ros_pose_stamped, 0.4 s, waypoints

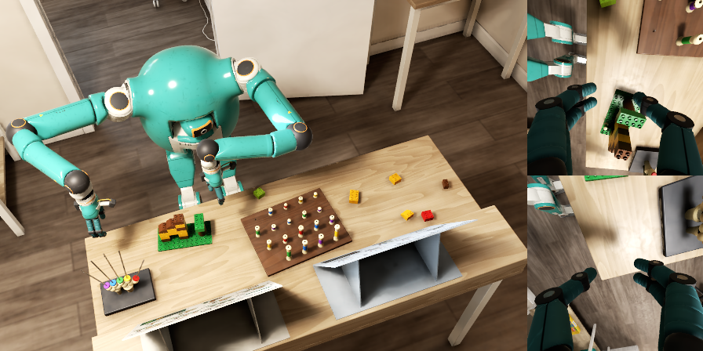R 431 -369 914, 1 0 -100, 99 -15 1, 52, tips 0 -35 145, 12 34 146, -12 34 146. L 405 28 898, -1 -1 -100, 99 16 -1, 52, tips 0 35 146, 12 -34 147, -12 -34 147. Base. Camera 1485 24 2362, -60 10 -79, 24 97 -6
right_pose: {position: {x: 0.4310, y: -0.3694, z: 0.9136}, orientation: {x: 0.758, y: 0.652, z: 0.001, w: 0.003}}
right_gripper: {position: 0.0520}
right_thumb: {thumb_x: 0.0000, thumb_y: -0.0350, thumb_z: 0.1453}
right_index: {index_x: 0.0115, index_y: 0.0341, index_z: 0.1462}
right_middle: {middle_x: -0.0115, middle_y: 0.0340, middle_z: 0.1462}
left_pose: {position: {x: 0.4051, y: 0.0281, z: 0.8976}, orientation: {x: 0.646, y: 0.763, z: -0.005, w: 0.001}}
left_gripper: {position: 0.0516}
left_thumb: {thumb_x: 0.0000, thumb_y: 0.0348, thumb_z: 0.1460}
left_index: {index_x: 0.0115, index_y: -0.0338, index_z: 0.1468}
left_middle: {middle_x: -0.0115, middle_y: -0.0339, middle_z: 0.1469}
base: {forward: 0.0000, left: 0.0000, turn_left: 0.000}

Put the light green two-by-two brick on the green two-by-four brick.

right_pose: {position: {x: 0.4308, y: -0.3693, z: 0.9136}, orientation: {x: 0.758, y: 0.652, z: 0.000, w: 0.004}}
right_gripper: {position: 0.0525}
right_thumb: {thumb_x: 0.0000, thumb_y: -0.0356, thumb_z: 0.1454}
right_index: {index_x: 0.0115, index_y: 0.0342, index_z: 0.1461}
right_middle: {middle_x: -0.0115, middle_y: 0.0341, middle_z: 0.1461}
left_pose: {position: {x: 0.3548, y: 0.1727, z: 0.8323}, orientation: {x: 0.530, y: 0.848, z: -0.001, w: 0.004}}
left_gripper: {position: 0.0520}
left_thumb: {thumb_x: 0.0000, thumb_y: 0.0351, thumb_z: 0.1460}
left_index: {index_x: 0.0115, index_y: -0.0335, index_z: 0.1470}
left_middle: {middle_x: -0.0115, middle_y: -0.0335, middle_z: 0.1470}
base: {forward: 0.0002, left: 0.0001, turn_left: 0.000}
